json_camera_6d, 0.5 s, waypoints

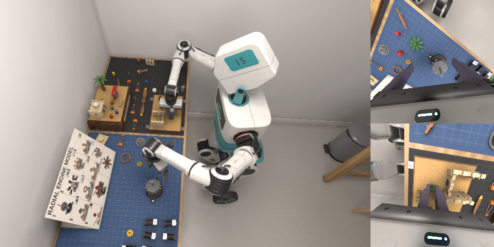R -90 -41 1525, -5 53 85, -100 -7 -1, 16. L -142 231 1199, -4 52 85, 66 66 -37, 128. Base. Camera 1314, 4 -52 -85
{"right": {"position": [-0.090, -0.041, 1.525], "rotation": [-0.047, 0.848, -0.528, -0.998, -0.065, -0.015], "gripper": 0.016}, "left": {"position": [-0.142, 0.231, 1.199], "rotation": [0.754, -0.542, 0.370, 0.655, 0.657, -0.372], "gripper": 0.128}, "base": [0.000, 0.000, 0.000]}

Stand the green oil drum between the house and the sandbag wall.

{"right": {"position": [-0.091, -0.030, 1.542], "rotation": [-0.047, 0.848, -0.528, -0.998, -0.066, -0.017], "gripper": 0.009}, "left": {"position": [-0.142, 0.231, 1.199], "rotation": [0.754, -0.542, 0.370, 0.655, 0.657, -0.372], "gripper": 0.128}, "base": [0.000, 0.000, 0.000]}
